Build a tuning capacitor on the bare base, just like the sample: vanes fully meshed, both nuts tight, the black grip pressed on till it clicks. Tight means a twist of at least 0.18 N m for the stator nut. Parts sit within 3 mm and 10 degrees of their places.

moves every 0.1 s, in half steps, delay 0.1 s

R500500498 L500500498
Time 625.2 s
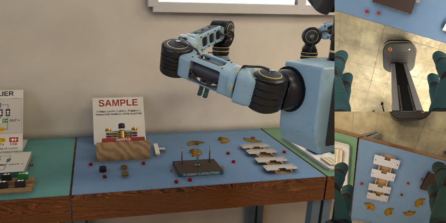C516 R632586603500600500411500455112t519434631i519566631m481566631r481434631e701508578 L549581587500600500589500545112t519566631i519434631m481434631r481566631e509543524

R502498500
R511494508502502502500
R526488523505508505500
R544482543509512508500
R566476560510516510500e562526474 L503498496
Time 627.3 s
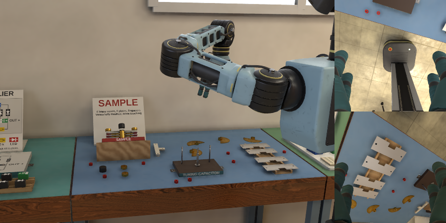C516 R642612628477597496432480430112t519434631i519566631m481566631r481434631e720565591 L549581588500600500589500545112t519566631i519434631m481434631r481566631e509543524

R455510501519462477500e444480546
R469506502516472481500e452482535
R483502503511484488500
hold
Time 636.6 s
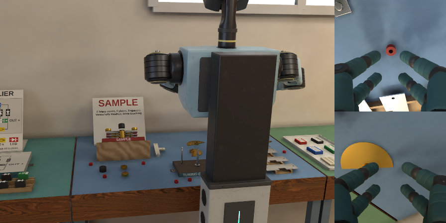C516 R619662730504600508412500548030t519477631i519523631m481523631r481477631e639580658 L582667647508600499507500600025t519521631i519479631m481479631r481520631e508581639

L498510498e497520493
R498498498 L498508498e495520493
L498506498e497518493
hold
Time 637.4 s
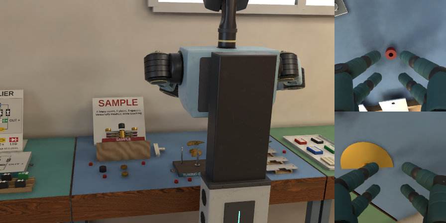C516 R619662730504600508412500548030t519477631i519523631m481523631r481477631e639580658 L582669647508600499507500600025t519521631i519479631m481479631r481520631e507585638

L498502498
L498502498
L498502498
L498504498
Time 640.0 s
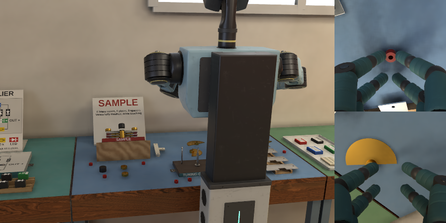C516 R622660730504600508412500547030t519477631i519523631m481523631r481477631e640579657 L582671647508600500507500600011t519514631i519487631m481491630r481509630e508586637

R519496498500498500500 L483432493t500492497
R519498496 L464406485
R519498496 L435386477
R519500496 L407382467498498500500
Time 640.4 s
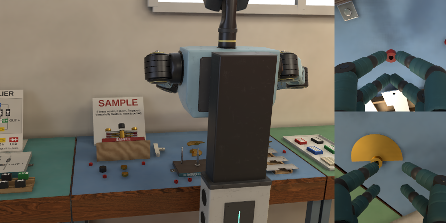C516 R625660730504600508412500547030t519477631i519523631m481523631r481477631e642579656 L579660646509600500506499600010t519514631i519488630m481494628r481506628e504582640

R519500498 L378396458
R519502498500498500500 L357416449
R519504498 L344442445
R519506496 L338466442
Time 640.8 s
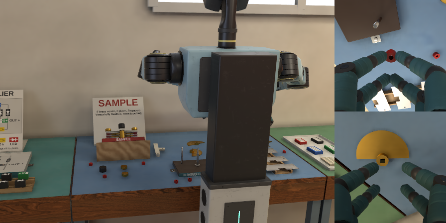C516 R628660731503600507411500546030t519477631i519523631m481523631r481477631e642579656 L560644640510600500505499600010t519514631i519488630m481494628r481506628e484571643

R517506495 L344490443
R515508497 L357508448e370480438
R511506496 L386520457
R507506497 L417524467
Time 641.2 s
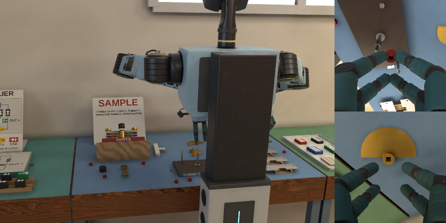C516 R631662730503600507411500546030t519477631i519523631m481523631r481477631e643579656 L536642632510600500505499600010t519514631i519488630m481494628r481506628e460567635

L449518480
hold
hold
hold
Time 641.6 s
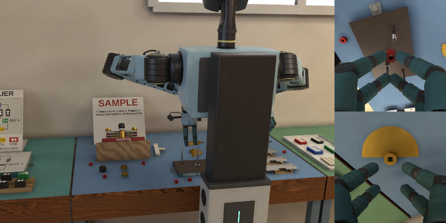C516 R632663730503600507411500546030t519477631i519523631m481523631r481477631e643580656 L528645629509600499506500600010t519514631i519488630m481494628r481506628e450566629

hold
R498504498 L485502501
R498510498 L475502505
R498520498 L470504506
R497524495 L475506505
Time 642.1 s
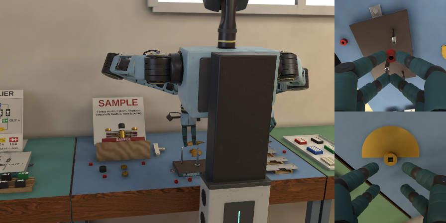C516 R632663730503600507411500546030t519477631i519523631m481523631r481477631e642580656 L526645629509600499506500600010t519514631i519488630m481494628r481506628e449566627

R499528496 L483508503
R499528496 L492510500
R500524498 L496510499
R498516498 L498510498
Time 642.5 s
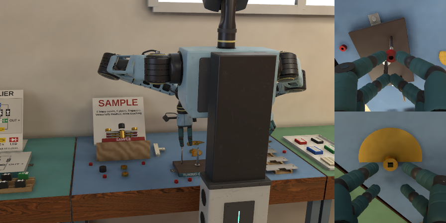C516 R632668730503600507411500546030t519477631i519523631m481523631r481477631e640583656 L523646630509600499506500600010t519514631i519488630m481494628r481506628e447566625

hold
R498502498
hold
hold
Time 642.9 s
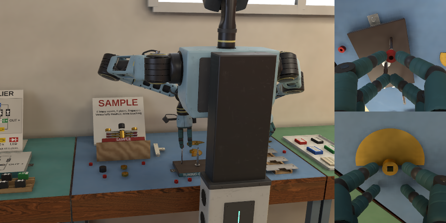C516 R632670730503600507411500546030t519477631i519523631m481523631r481477631e638584656 L523647630509600499506501600010t519514631i519488630m481494628r481506628e447567625

hold
Rt500505500i500495500m500495500r500505500 L500508498
Rt500511500i500489500m500489500r500511500 L500514498502500500500
Ri500489500m500489500r500511500 L500520498
R498500498t500501500i500499500m500499500r500501500 L498520498
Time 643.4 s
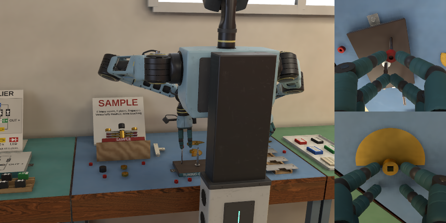C516 R632670730503600507411500546023t519481631i519520631m481520631r481480631e638584657 L523648630509600499506500600010t519514631i519488630m481494628r481506628e447567625

Rt500502498i500495497m500497498r500503498 L498518498
Rt500505497i500490495m500493496r500507496 L498514500
Rt500507497i500488495m500490496r500510496
Rt500508498
